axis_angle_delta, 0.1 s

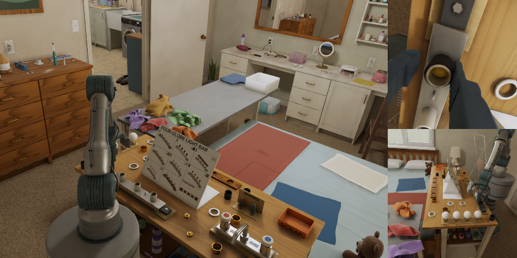R 384 388 853, 0 0 -100, 100 0 0, 50. Base. Camera -488 -788 1863, 72 52 -46, 62 -78 7

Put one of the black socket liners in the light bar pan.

position: 0.1 0.0 0.6
base: 0.0 0.0 0.0
